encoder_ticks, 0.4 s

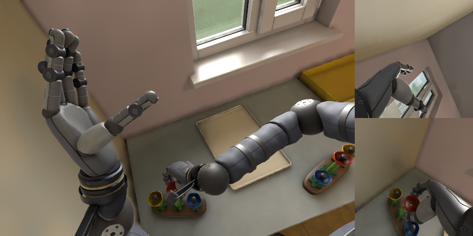R joints 52 5 -88 99 14 -77 99, 436 164 173, -2 34 -94, 100 5 0, 44, tips 15 16 124, 24 76 125, 6 75 125, -10 42 56, -22 42 51. L joints 13 13 6 138 99 -16 29, 401 171 682, 5 -80 60, -71 -45 -55, 96, tips 15 12 123, 21 -106 124, 4 -106 125, -13 -107 122, -28 -104 102. Torso joints 827. Camera 193 171 811, 59 -20 -78, -50 -85 -17
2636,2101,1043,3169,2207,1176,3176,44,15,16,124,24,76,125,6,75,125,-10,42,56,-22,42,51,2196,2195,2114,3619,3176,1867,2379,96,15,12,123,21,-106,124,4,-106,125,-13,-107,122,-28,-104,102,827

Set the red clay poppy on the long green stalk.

2623,2067,1038,3136,2190,1174,3185,30,16,33,121,23,66,124,6,68,123,-10,42,56,-21,41,52,2196,2196,2114,3620,3175,1867,2380,96,15,12,123,21,-106,124,4,-106,125,-13,-107,122,-28,-104,102,827
